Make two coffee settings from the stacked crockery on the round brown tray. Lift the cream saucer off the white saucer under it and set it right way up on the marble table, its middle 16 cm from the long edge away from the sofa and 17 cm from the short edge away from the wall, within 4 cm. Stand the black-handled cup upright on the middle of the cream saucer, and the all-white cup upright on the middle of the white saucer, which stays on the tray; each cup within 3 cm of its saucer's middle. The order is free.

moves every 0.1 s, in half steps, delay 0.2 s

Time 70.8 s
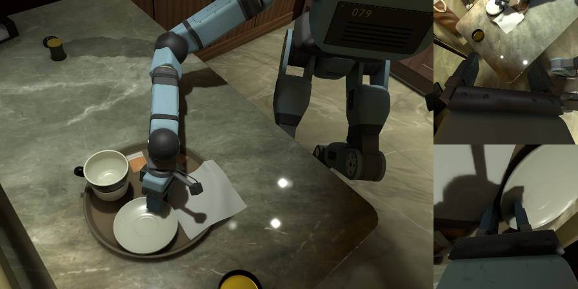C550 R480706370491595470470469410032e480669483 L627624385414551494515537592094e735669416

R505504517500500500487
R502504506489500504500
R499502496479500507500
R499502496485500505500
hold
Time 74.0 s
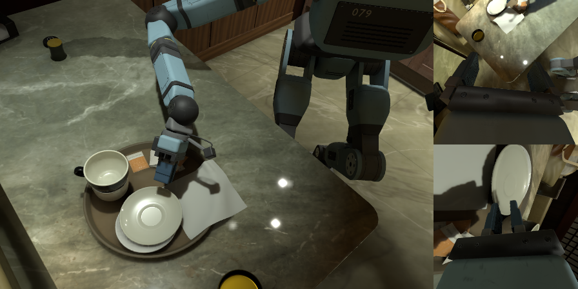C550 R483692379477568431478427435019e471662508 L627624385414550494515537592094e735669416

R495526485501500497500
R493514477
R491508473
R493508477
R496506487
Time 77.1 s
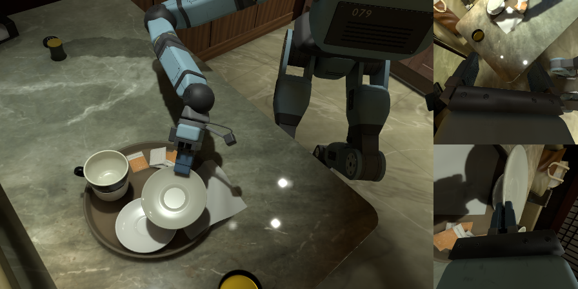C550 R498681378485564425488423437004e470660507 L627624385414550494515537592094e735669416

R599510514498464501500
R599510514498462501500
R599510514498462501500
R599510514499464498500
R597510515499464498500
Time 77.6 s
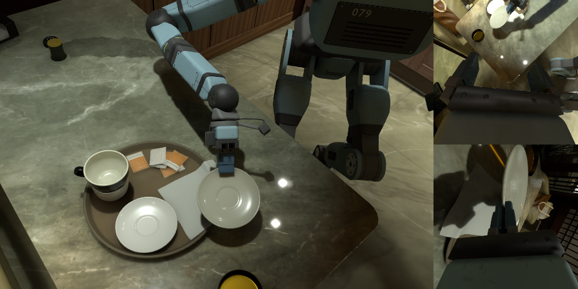C550 R525684382512564424510423437004e472663504 L627624385414551494515537592094e735669416

R597510515497464499500
R597510515498464501500
R595518516500464500500
R586524514499468498500
R560536510497478499500
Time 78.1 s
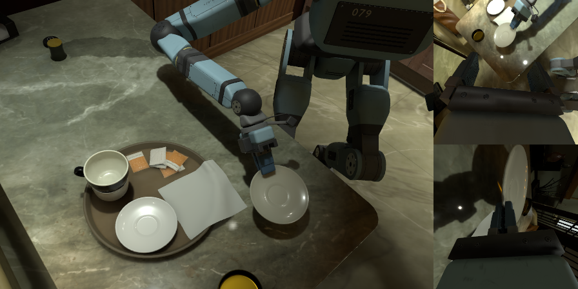C550 R552687386537563432531423445004e476669497 L627624385414551494515537592094e735669416

R533546506497488499500
R514550504500494500500
R503546503500498500500
R499536503
R497526503
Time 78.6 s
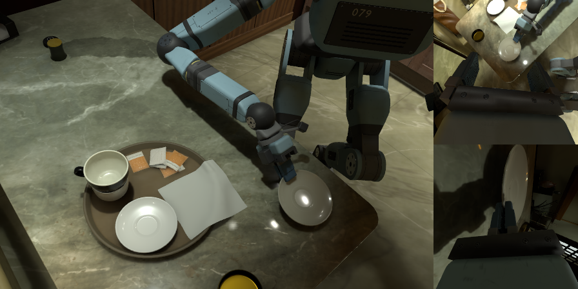C550 R567698388549563440540422452004e481676493 L627624385414551494515537592094e735669416

R495528504
R496528506
R497520503
hold
hold
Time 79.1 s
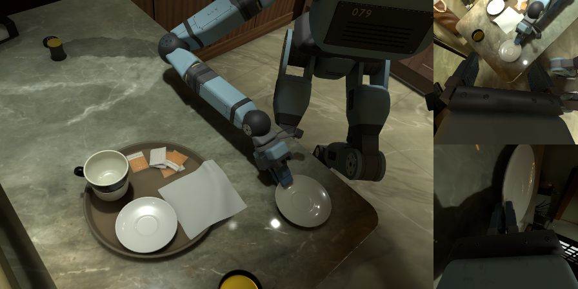C550 R566704389550560438539420454005e481678496 L627624385414550494515537592094e735669416

hold
R498508501506500504510
hold
hold
hold
hold
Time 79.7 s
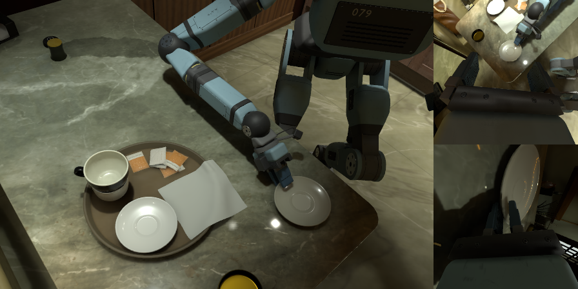C550 R566706389550562439540421453015e481678496 L627624385414550494515537592094e735669416

hold
R489500512
R478492524502502499505
R469474522505506496500
R464452514508512491508
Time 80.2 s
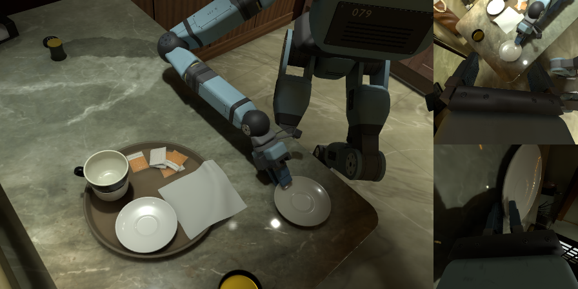C550 R565705391549563440540422451015e481677497 L627624385414550494515537592094e735669416

R456434506513520487500
R448426502516526484500
R437436499515528482500
R426454499515528482504
R416468500517528480500
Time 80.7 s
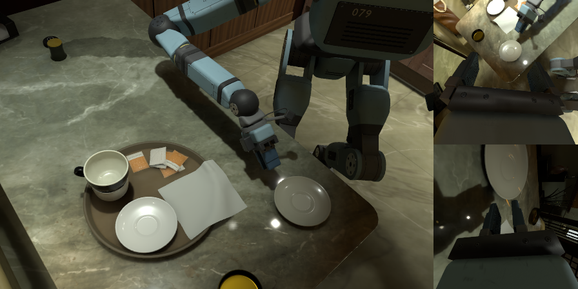C550 R553690394546564438522425438024e474667503 L627624385414550494515537592094e735669416

R411476499517528480500
R410480500517528482500
R410482502517528482503
R408482502515528482500
R408482502515528482500
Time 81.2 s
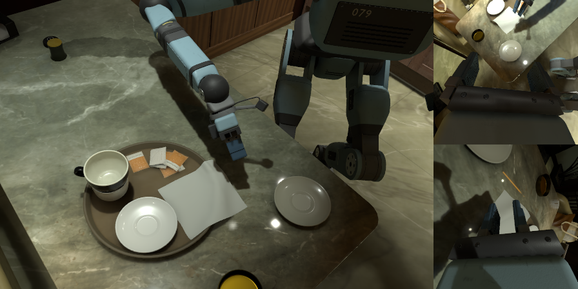C550 R529682394541566437490435425031e467652512 L627624385414550494515537592094e735669416

R410482502517528482500
R410482500517528482504
R410482500518528484500
R410482502516528484500
R410482502515528482500
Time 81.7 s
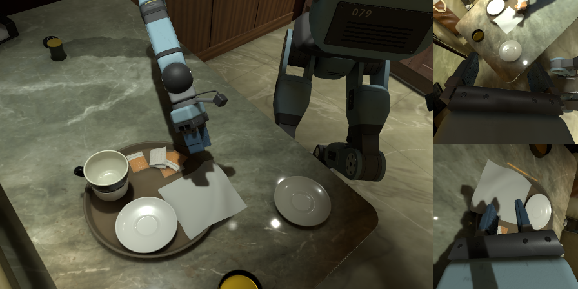C550 R504677394536569438459452423035e463637519 L627624385414550494515537592094e735669416

R410484502517528482504
R410484502517528482500
R408482502517528482500
R410480502517528482500
R412484501515528482503
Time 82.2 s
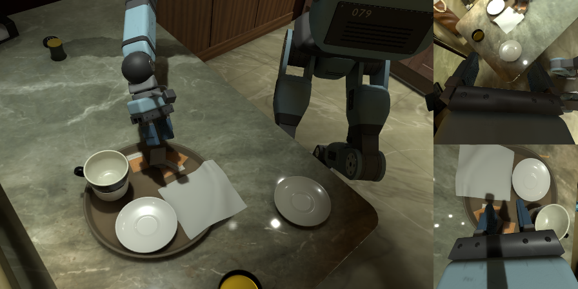C550 R479672395532573440433473431039e462629522 L627624385414550494515537592094e735669416

R413492498515528482500
R420502494516528484500
R453524484511518490500
R486542477505508496500
R501532483
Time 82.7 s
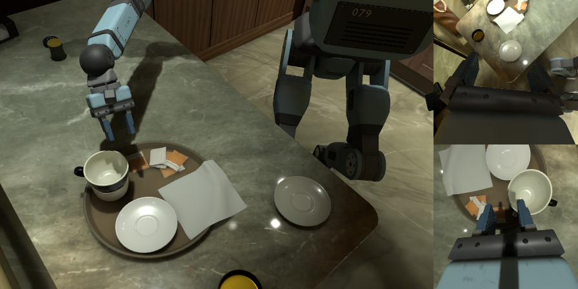C550 R456670394529577443414495449042e462633519 L627624385414551494515537592094e735669416

R501510496
R503500501500500500500
hold
hold
hold
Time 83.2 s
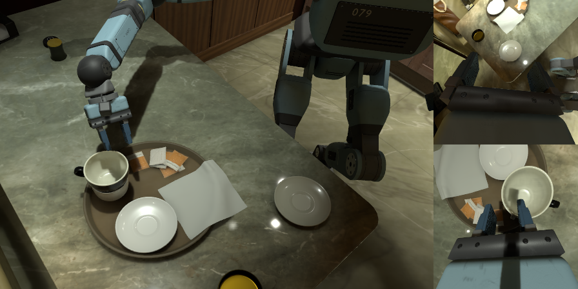C550 R456675392529577444413497450042e463639515 L627624385414550494515537592094e735669416

R500500500
hold
R501504497
R507518489
R514532479
R516540472
R514540470
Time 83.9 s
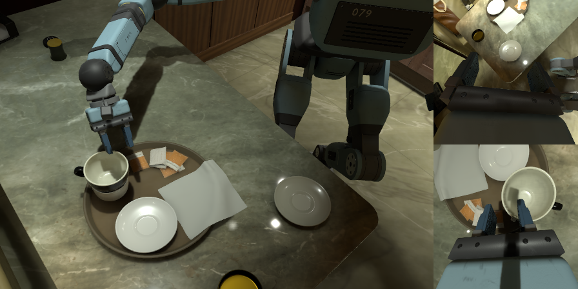C550 R457678390529578444414497450042e464641514 L627624385414550494515537592094e735669416

R513534475
R510526480
R505514490
hold
hold
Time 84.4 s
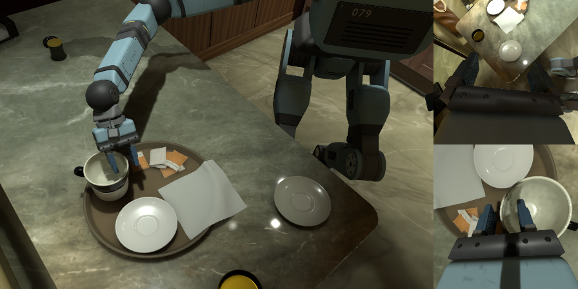C550 R460687383529577444414497450042e466650508 L627624385414551494515537592094e735669416

R500500500500500500460
hold
hold
hold
hold
hold
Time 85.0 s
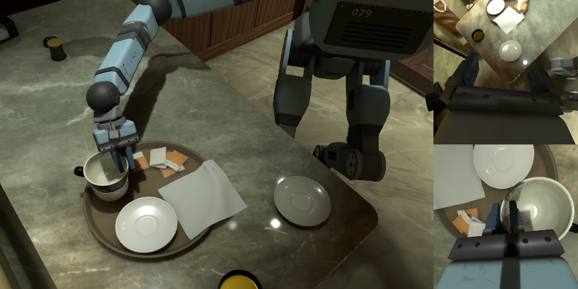C550 R460687383529577444414497450014e467650507 L627624385414551494515537592094e735669416

R500498500
R500488500
R500476500
R499462503
R501452502
R500454500
